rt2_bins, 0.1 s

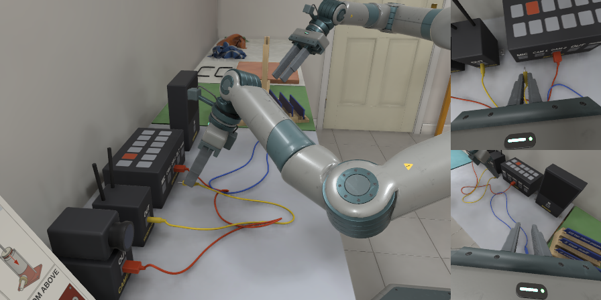R 573 -331 224, 58 40 -71, 57 -82 0, 31. L 780 84 74, 45 0 -89, -1 -100 0, 10. Base. Camera 599 839 533, 11 -89 -44, -99 -13 0

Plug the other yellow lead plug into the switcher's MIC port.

0 128 128 128 128 128 128 194 130 128 126 128 128 128 255 128 128 128
